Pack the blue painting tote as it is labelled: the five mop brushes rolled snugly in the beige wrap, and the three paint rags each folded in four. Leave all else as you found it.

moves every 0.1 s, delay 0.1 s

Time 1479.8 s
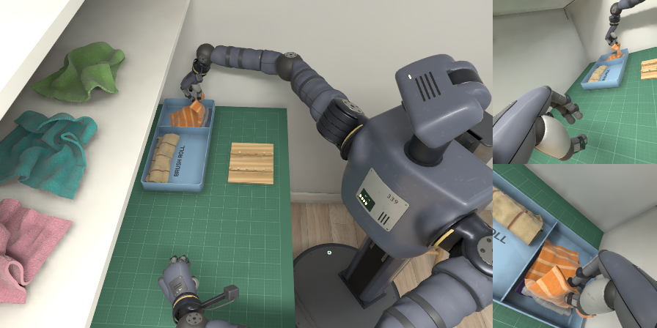C552 R446734524522598501403522511000t515537625i525549625m507550626r490543556l478542551e534675497 L459717337501589546555538426023t515472624i523434626m506434625r490460566l479461559e546678278

R490502499
R490502498
R490502499500499501500
R491502499
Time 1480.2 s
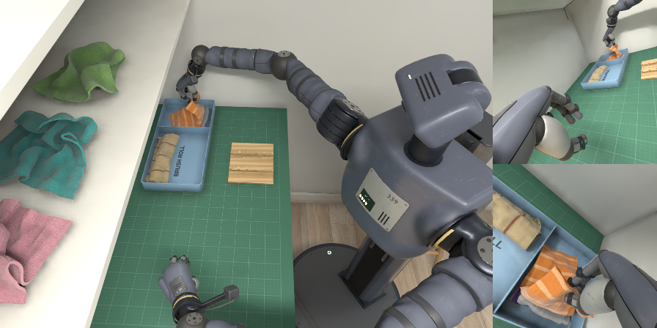C552 R441735524522597502403522511000t515537625i525549625m507550626r490543556l478542551e528672495 L459717337501589546555538426023t515472624i523434626m506434625r490460566l479461559e546678278

R491501499501500501500
hold
R498500500
hold
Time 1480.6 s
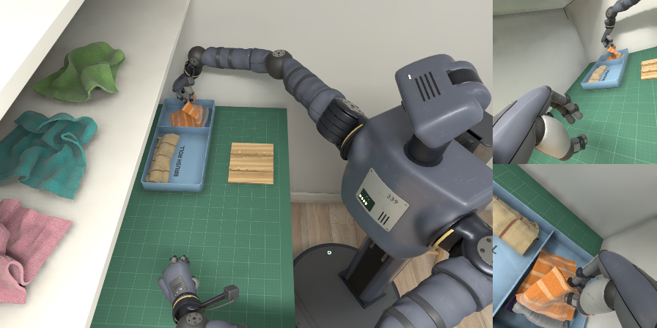C552 R438735524521598503403521510000t515537625i525549625m507550626r490543556l478542551e525670494 L459717337501589546555538426023t515472624i523434626m506434625r490460566l479461559e546678278

hold
hold
R497502499500498500500
R494504499501496501500
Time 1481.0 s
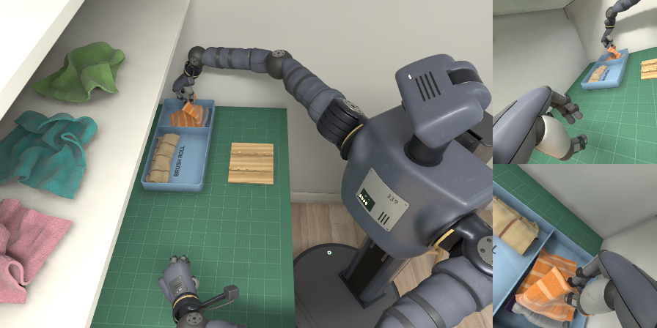C552 R438736524521598503403521510000t515537625i525549625m507550626r490543556l478542551e524670494 L459717337501589546555538426023t515472624i523434626m506434625r490460566l479461559e546678278

R493504498501495501500
R494505499501496501500
R493505499501496501500
R493505499501496501500
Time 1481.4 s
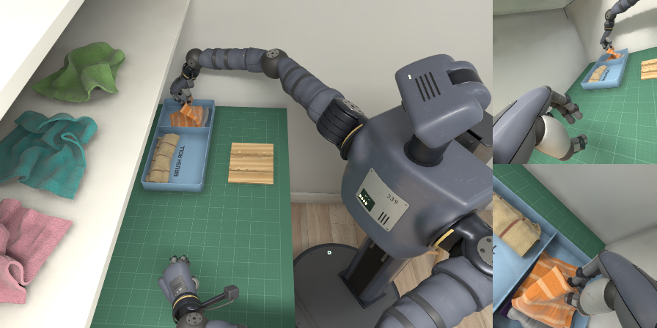C552 R435738523520598506402519504000t515537625i525549625m507550626r490543556l478542551e521668492 L459717337501589546555538426023t515472624i523434626m506434625r490460566l479461559e546678278

R493505499501496502500
R494505499502495502500
R495506499501495502500
R494505500500496502500
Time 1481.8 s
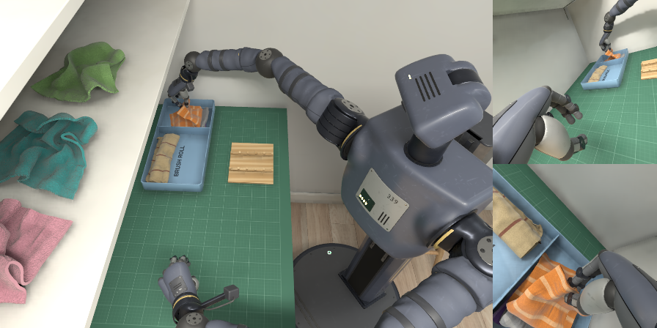C552 R432740523517598509402517497000t515537625i525549625m507550626r490543556l478542551e516666489 L459717337501589546555538426023t515472624i523434626m506434625r490460566l479461559e546678278

R495505500501496502500
R495506499501496502500e494503497
R495506499500497503500e496505497 Le500502500
R496506500500497503500
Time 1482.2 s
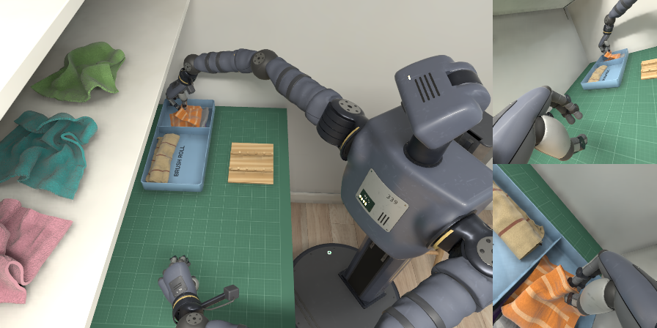C552 R429743523513599511401514492000t515537625i525549625m507550626r490543556l478542551e512665487 L459717337501589546555538426023t515472624i523434626m506434625r490460566l479461559e546679278

R496506500500496503500
R496505499501496502500
R497503499501497501500
R499501500500499501500
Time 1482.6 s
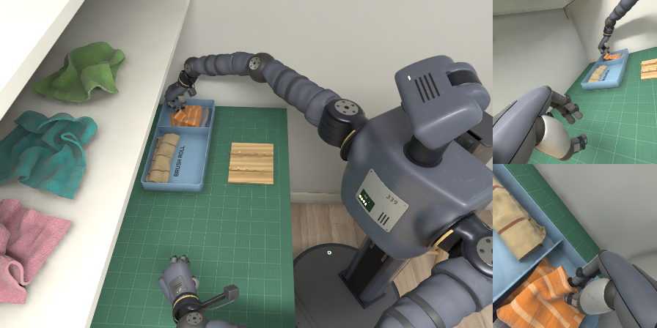C552 R427745523509599512402511486000t515537625i525549625m507550626r490543556l478542551e510667485 L459717337501589546555538426023t515472624i523434626m506434625r490460566l479461559e546679278

hold
hold
hold
R499501499
R498503498500500501500
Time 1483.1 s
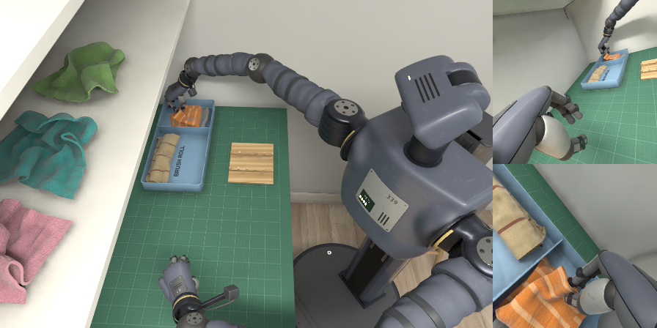C552 R427746523508599512402510486000t515537625i525549625m507550626r490543556l478542551e509667485 L459717337501589546555538426023t515472624i523434626m506434625r490460566l479461559e546679278

R498504497500500502500
R498503497500500502500
R498503497500500502500
R498504497500500502500
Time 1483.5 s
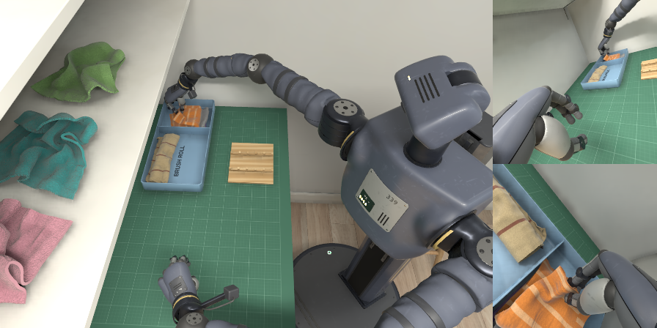C552 R426747522506599512401508486000t515537625i525549625m507550626r490543556l478542551e509668484 L459717337501589546555538426023t515472624i523434626m506434625r490460566l479461559e546679278

R498504498500500502500
R498503497500500502500
R497503497501500502500e502504501
R498503498e502504501
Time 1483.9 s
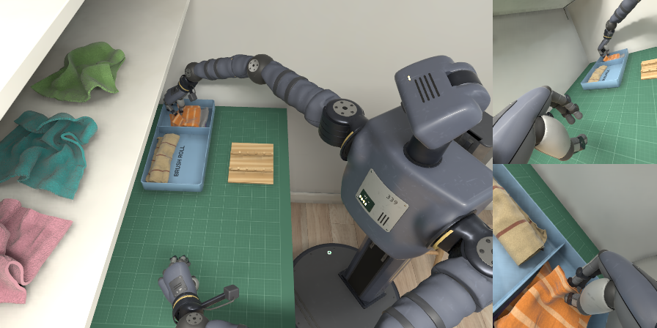C552 R425749521504599512401505486000t515537625i525549625m507550626r490543556l478542551e509668485 L459717337501589546555538426023t515472624i523434626m506434625r490460566l479461559e546679278

R500502499500500501500
hold
R500500500
hold
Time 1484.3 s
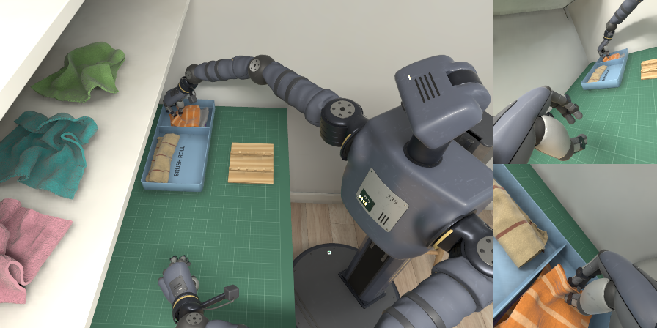C552 R424750520502599513401504486000t515537625i525549625m507550626r490543556l478542551e510669485 L459717337501589546555538426023t515472624i523434626m506434625r490460566l479461559e546679278

hold
hold
R499499500500500501500
R498499500500500502500t501512496i498497499m499495497r500499502l501499502
R499499500499500503500t500503498i500506500m499504498r500498507l500499504
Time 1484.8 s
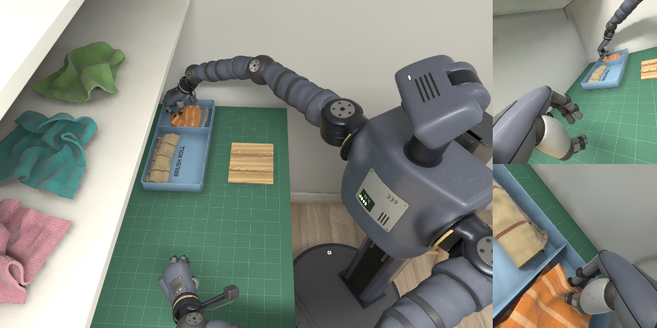C552 R424750520501599512401503486000t515537625i525549625m507550626r490543556l478542551e510669485 L459717337501589546555538426023t515472624i523434626m506434625r490460566l479461559e546679278

R499499500499501503500t500502499i500508501m499504499r500498506l501497508
R498499500499501502500t500496499i500513501m499510499
R497499499499500502500t500496500i499507500m499507500r500500502
R498500499499500503500t500493500i499506499m500508500r500500502l500500502
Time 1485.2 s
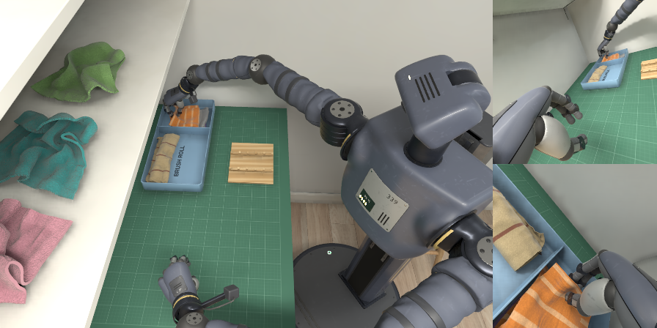C552 R423749520498599511401499487003t515538624i524557626m506555625r490541562l479539558e510669485 L459717337501589546555538426023t515472624i523434626m506434625r490460566l479461559e546679278

R498500500500500503500t500496500i500502499m500503500r500500502
R498499500500500503500t500495500i500504500m500504500r500500502
R498499500499500503500t500496500i500504500m500503500r500500502
R499499500499501502500t500496500i500504500m500504500
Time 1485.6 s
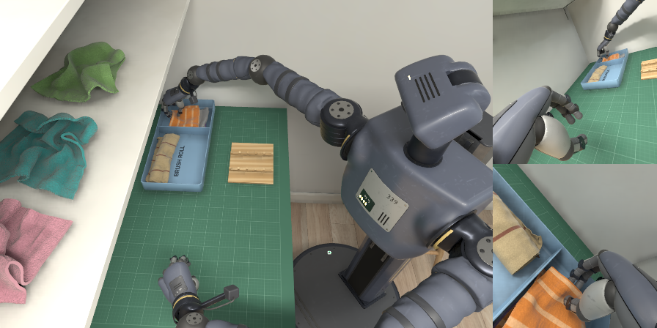C552 R422749520494599511401495487016t515532624i524562625m506562625r490541564l479539559e511669486 L459717337501589546555538426023t515472624i523434626m506434625r490460566l479461559e546679278

R499499500499501502500t500496500i500504500m500504500
R498499499499500503500t500496500i500503500
R498500500500500503500m500502500
hold
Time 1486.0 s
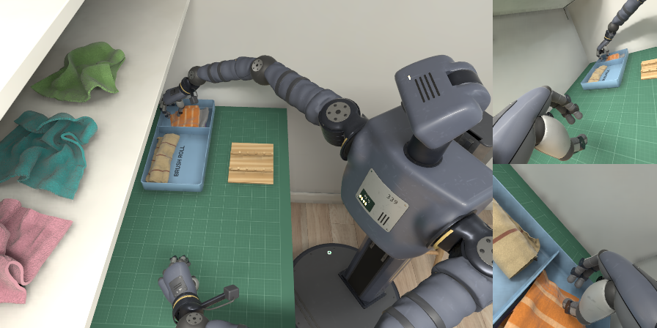C552 R421749520490599509401491488025t515527624i524567625m506567625r490540566l479539560e512671486 L459717337501589546555538426023t515472624i523434626m506434625r490460566l479461559e546679278

R500499500
hold
hold
R501494500499502500500
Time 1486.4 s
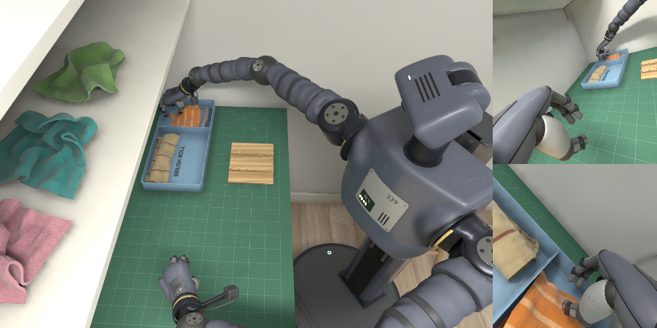C552 R421749520489599509401490488027t515525624i524568625m506568625r490540566l479539560e513671487 L459717337501589546555538426023t515472624i523434626m506434625r490460566l479461559e546679278

R502489500499504500500
R504486501499504500500
R505487501499504500500t500501500
R506487502499506499500
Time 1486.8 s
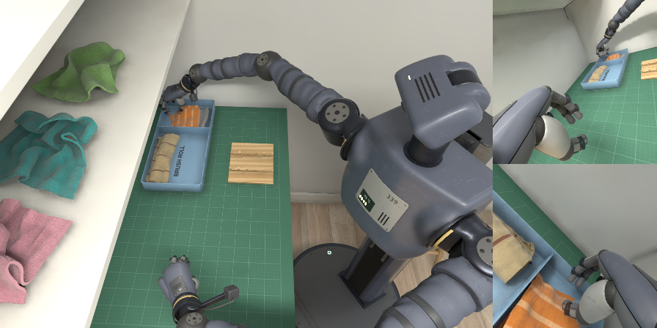C552 R422745520489599509401490493027t515525624i524568625m506568625r490540566l479539560e516668489 L459717337501589546555538426023t515472624i523434626m506434625r490460566l479461559e546679278

R508488503498507498500
R509489505498508498500t501505499i500498499m500498499l500500499
R510489505498508498500t500499500i500501500m501500500l501500500
R510489505499508498500t501505499i500498499m500498499l500500499
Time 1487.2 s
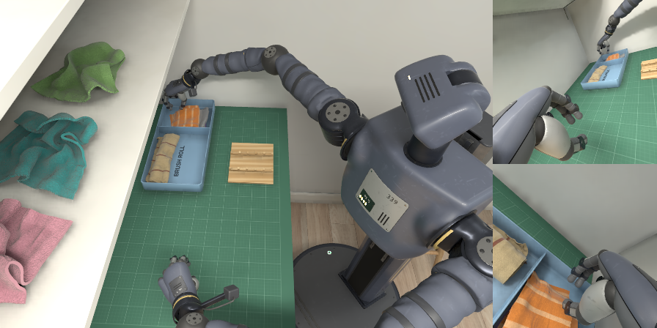C552 R425740522492599507400492504024t515528624i524567625m506567625r490540566l478539559e521665492 L459717337501589546555538426023t515472624i523434626m506434625r490460566l479461559e546679278

R510489506499508497500t500499501i500499501m500499501l500500501
R510490505499508497500t500506499i500498500m500498500l500500499
R510491505499508498500t501514496i499494499m500493498r500500497l500501498
R506494503499505499500t500498500i500501500m500501500r500500501l501500500
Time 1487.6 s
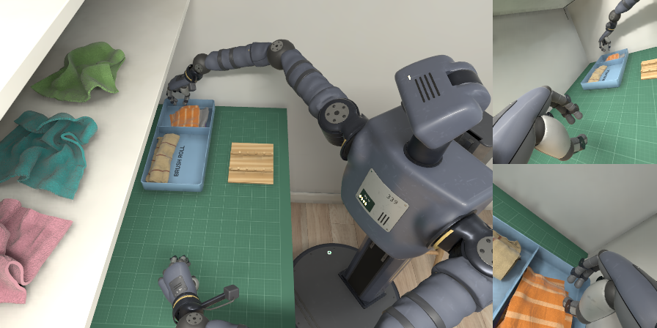C552 R430735524497600506401496516020t515531624i524566625m506566625r490540566l478539559e525661494 L459717337501589546555538426023t515472624i523434626m506434625r490460566l479461559e546679278

Ri500501501m500502501r500500501
Rl500500501
Rl500500501
hold
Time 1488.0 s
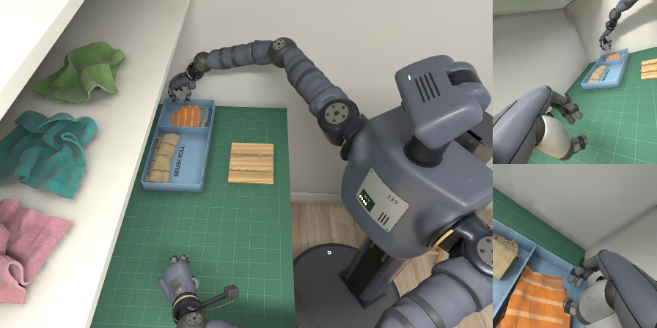C552 R431734525498600506402497519023t515528624i523566626m506566625r490540566l479539559e527660495 L459717337501589546555538426023t515472624i523434626m506434625r490460566l479461559e546679278

R501499500
R500498496500502500500t500497501i500503500m500503500
R499497488499507501500
R498496483499509501500t500495501i500505500m500505500
R497495482499510501500t500497500
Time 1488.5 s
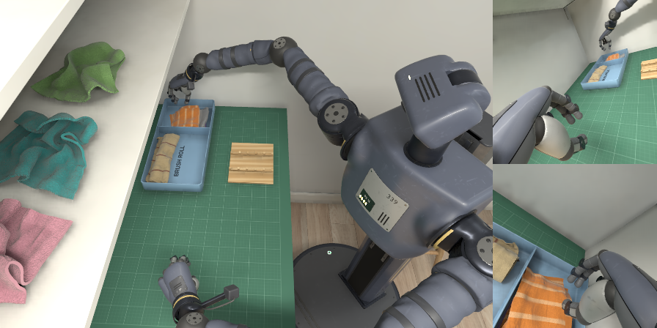C552 R431734523498600505403496523028t515525625i523568626m506568625r490540566l479539560e527659495 L459717337501589546555538426023t515472624i523434626m506434625r490460566l479461559e546679278

R497495481499510501500t500495500i500505500m500505500
R497495481499510502500
R497495482499510502500t500495500i500505500m500505500
R497495482499511501500
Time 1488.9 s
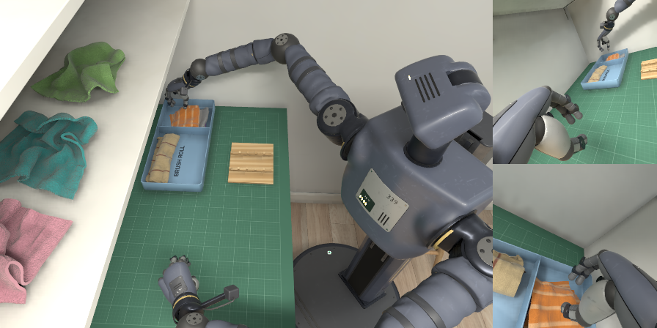C552 R429732515496600505407495537038t515521625i524573626m506574625r490540566l479539560e528656495 L459717337501589546555538426023t515472624i523434626m506434625r490460566l479461559e546679278

R497495482499511501500t500495500i500505500m500505500
R497495481499510502500
R498496486499508501500
R499498493
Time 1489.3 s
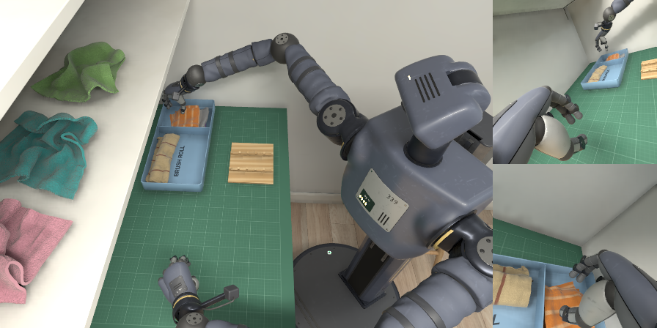C552 R428730507495600504414493551048t515516625i524578626m507579626r490540566l479539560e528656495 L459717337501589546555538426023t515472624i523434626m506434625r490460566l479461559e546679278

hold
hold
hold
R498502492499505501500t500497500i500503500m500503500
R496503484499510501500m500502500
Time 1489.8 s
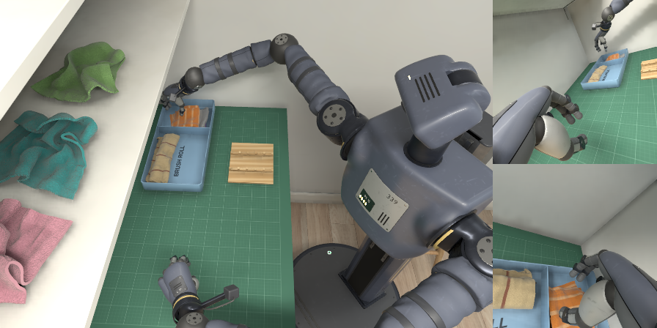C552 R427729505495600504416494554049t515515625i524579626m507580626r490540566l479539560e527656495 L459717337501589546555538426023t515472624i523434626m506434625r490460566l479461559e546679278

R495504480499512501500t500494500i500505500m500505500
R495503481499513501500t500497500i500503500m500502500
R495504481498513501500t500494500i500505500m500506500
R496504482498513501500m500504500
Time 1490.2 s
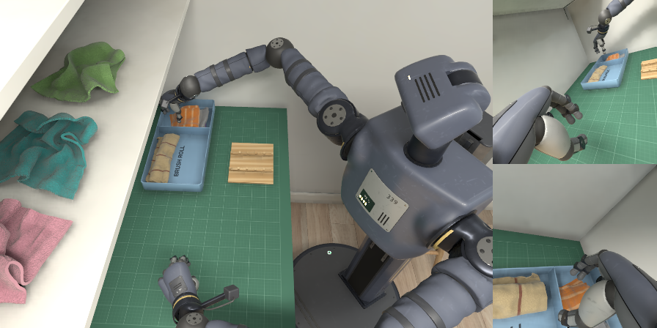C552 R425731498493600503427493568058t515510625i524583626m507584626r490540566l479539560e523660493 L459717337501589546555538426023t515472624i523434626m506434625r490460566l479461559e546679278

R496504482499513501500t500494500i500506500m500506500
R495503481499512501500t500495500i500505500m500504500
R495504481498512500500t500494500i500506500m500505500
R495504481498512500500t500494500i500505500m500505500
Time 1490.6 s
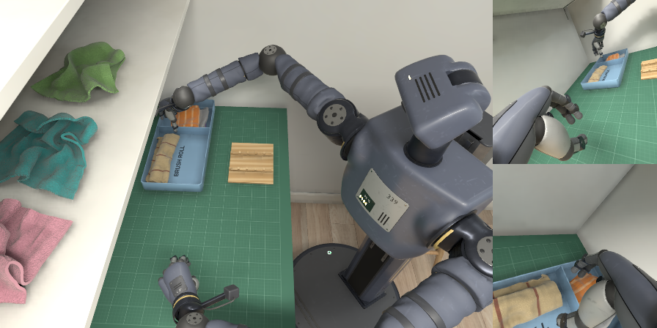C552 R423732490492600502441494581070t515504625i524589626m507589626r490540566l479539560e517664490 L459717337501589546555538426023t515472624i523434626m506434625r490460566l479461559e546679278

R495504481499512501500i500505500m500505500
R495504481499513501500t501495500i500505500m500506500
R495504481498513501500
R495504482498512501500t500495500i500505500m500505500
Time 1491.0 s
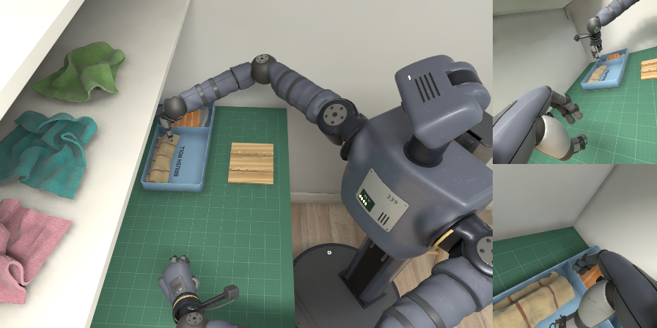C552 R421734481491600501458496590083t515498625i524596626m507595626r490540566l479539560e511670485 L459717337501589546555538426023t515472624i523434626m506434625r490460566l479461559e546679278

R495505482499513501500
R494507483499514501500t500496499i500504499m500504499
R493508483498515502500m500503500
R492509484498515502500t500496499i500503499m500504500
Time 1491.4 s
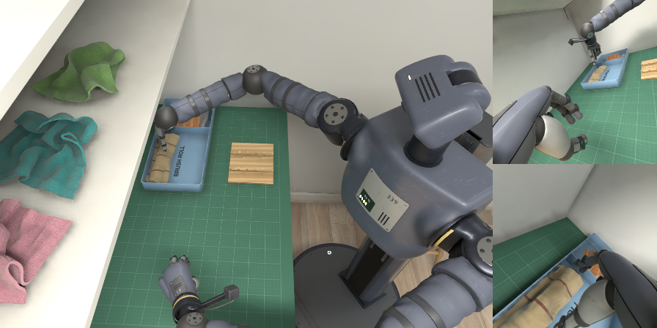C552 R418737474490599500477497597093t515493625i524601626m507600625r490540566l479539560e504675479 L459717337501589546555538426023t515472624i523434626m506434625r490460566l479461559e546679278

R492509484498515502500
R493509485498514502500
R496505491499509502500
R499501497
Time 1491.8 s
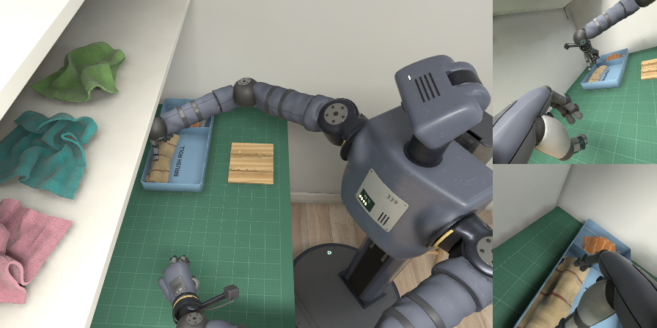C552 R415741467487599500499500600096t515489623i524604625m507604626r490540566l479539560e497681470 L459717337501589546555538426023t515472624i523434626m506434625r490460566l479461559e546679278

hold
hold
R504484498501496500500
R509468496502493500500
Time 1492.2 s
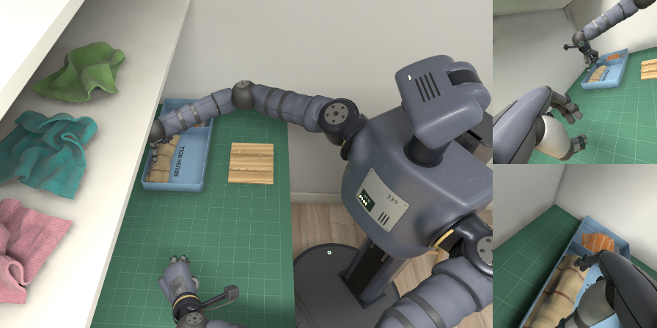C552 R415741466486599500502500600096t515489623i524604625m507604626r490540566l479539560e496681469 L459717337501589546555538426023t515472624i523434626m506434625r490460566l479461559e546679278

R518464495503490500500
R526469492504488500500
R534478489504486499500
R541486487504484499500
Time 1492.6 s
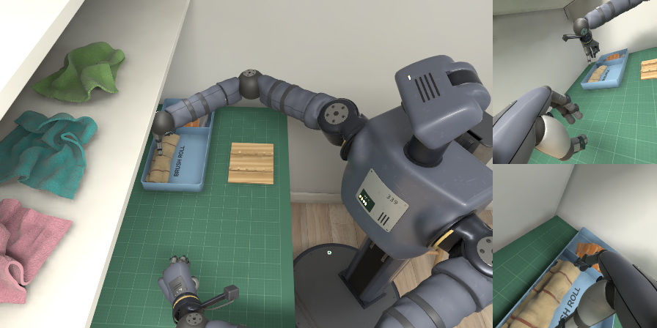C552 R422727464485599502488496599096t515489623i524604625m507604626r490540566l479539560e502675477 L459717337501589546555538426023t515472624i523434626m506434625r490460566l479461559e546679278

R544491486505483499500
R546492485505483499500
R546491485504484499500
R546491485504484499500
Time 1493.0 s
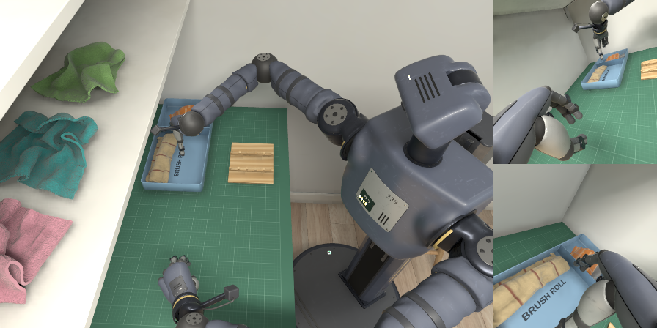C552 R440722458485599506464488593096t515489623i524604625m507604626r490540566l479539560e513667488 L459717337501589546555538426023t515472624i523434626m506434625r490460566l479461559e546679278

R545492485504484498500
R542493486504485498500e521486511
R526495491503490499500e514493507
R509498497
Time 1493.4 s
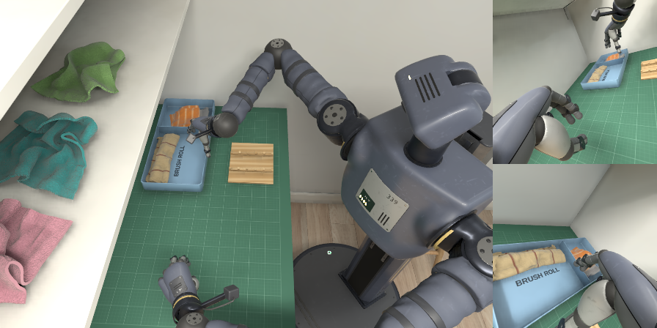C552 R459718452484598509443483581096t515489623i524604625m507604626r490540566l479539560e523659493 L459717337501589546555538426023t515472624i523434626m506434625r490460566l479461559e546679278

hold
hold
hold
hold
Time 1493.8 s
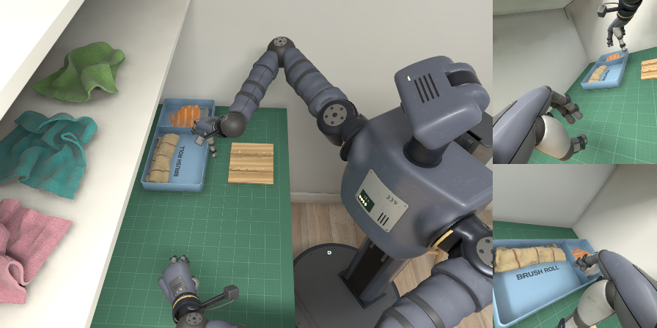C552 R461718451484598510441483579096t515489623i524604625m507604626r490540566l479539560e525659494 L459717337501589546555538426023t515472624i523434626m506434625r490460566l479461559e546679278

hold
hold
hold
hold
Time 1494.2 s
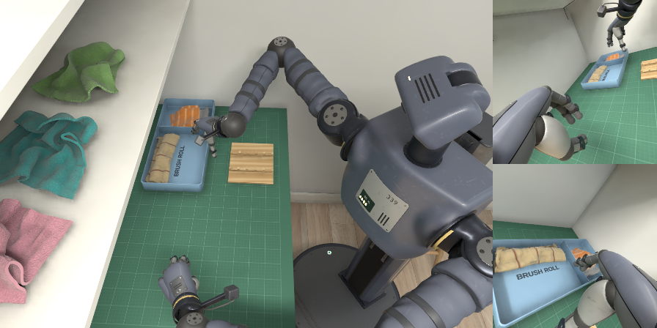C552 R461718451484598510441483579096t515489623i524604625m507604626r490540566l479539560e525659494 L459717337501589546555538426023t515472624i523434626m506434625r490460566l479461559e546679278

hold
hold
hold
hold
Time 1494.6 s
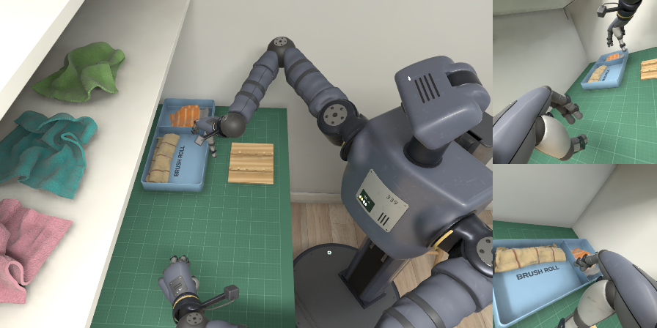C552 R461718451484598510441483579096t515489623i524604625m507604626r490540566l479539560e525659494 L459717337501589546555538426023t515472624i523434626m506434625r490460566l479461559e546679278

hold
hold
hold
hold
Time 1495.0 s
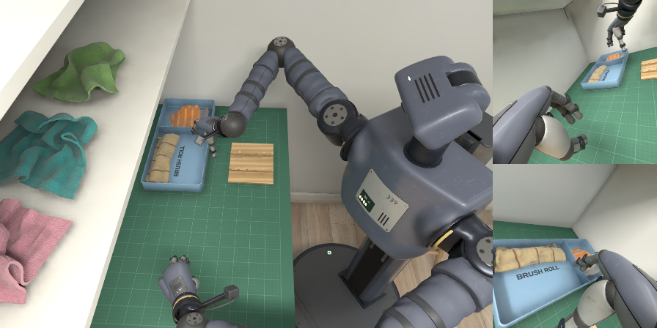C552 R461718451484598510441483579096t515489623i524604625m507604626r490540566l479539560e525659494 L459717337501589546555538426023t515472624i523434626m506434625r490460566l479461559e546679278

done
